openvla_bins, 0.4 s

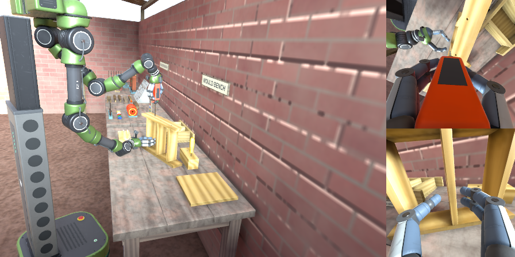R -278 76 1645, 82 -12 56, 56 31 -77, 36, tips 0 -27 145, 12 26 146, -12 26 147. L -241 -204 1576, -7 95 32, 63 -21 75, 35, tips 0 26 144, 12 -26 146, -12 -26 146. Base. Camera 745, 8 -95 -31

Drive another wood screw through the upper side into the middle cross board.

128 128 128 128 128 128 74 128 128 128 128 128 128 128 128 128 70 120 175 132 78 112 41 128 128 128 128 128 128 128 128 128 128 128 128
